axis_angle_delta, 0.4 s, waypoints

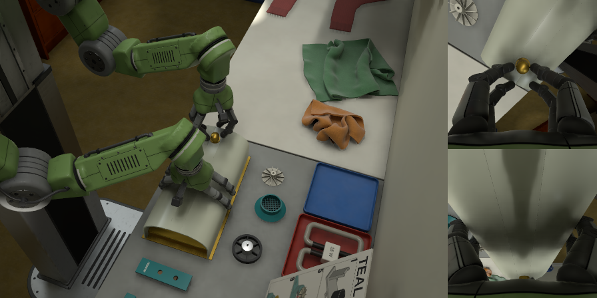R 364 30 825, 0 24 -97, -100 -1 0, 126, tips 19 -85 139, 18 84 139, -18 82 141, -18 -83 140. L 351 176 887, 0 -1 -100, -82 -58 0, 25, tips 18 20 147, 18 -21 147, -18 -21 146, -18 21 146. Base. Camera 612 -515 1704, -20 60 -77, 94 34 2

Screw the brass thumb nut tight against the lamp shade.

right position: 0.0 0.0 -0.1; rotation: -0.39 0.32 -0.86 0.1; thumb: 0.0 2.6 0.8; index: 0.0 -4.6 1.0; middle: 0.1 -6.9 0.5; ring: 0.0 7.6 0.3
left position: 0.1 0.0 -0.1; rotation: -0.02 0.03 -1.00 3.3; gripper: 0.2; thumb: 0.0 -1.4 -0.5; index: 0.0 1.8 -0.6; middle: 0.0 1.7 -0.6; ring: 0.0 -1.7 -0.5
base: 0.0 0.0 0.0
